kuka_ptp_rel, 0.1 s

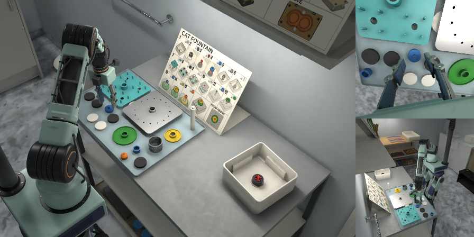R joints -38 56 12 80 -14 46 33, 441 418 63, 0 0 -100, 38 -93 0, 54. Torso joints 416. Base. Camera -137 -694 1205, 46 52 -72, 74 -67 -1

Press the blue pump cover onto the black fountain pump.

PTP_REL {A1 0.30, A2 1.15, A3 0.50, A4 -0.37, A5 -0.96, A6 -0.61, A7 0.59}
